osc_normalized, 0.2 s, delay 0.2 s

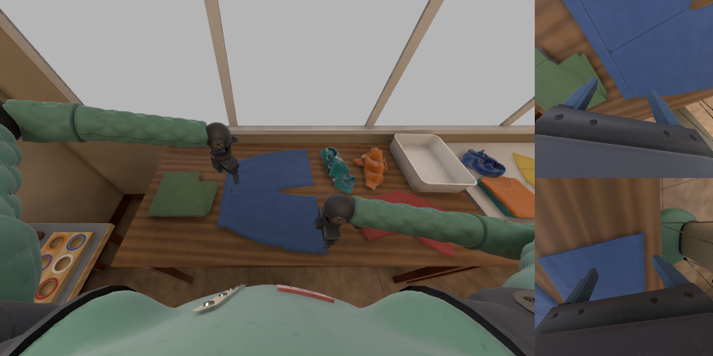R 392 -217 99, 0 0 -100, -100 0 0, 96. L 603 164 201, 0 0 -100, -64 -76 0, 88. Base. Head 0 52. Camera 137 -1 791, 61 0 -79, 0 -100 0

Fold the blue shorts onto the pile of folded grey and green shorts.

[-0.003, 0.004, -0.015, 0.001, 0.005, 0.000, -0.65, -0.126, 0.055, -0.097, 0.000, -0.003, -0.205, -0.49, 0.000, 0.000, 0.000, 0.000, 0.000]
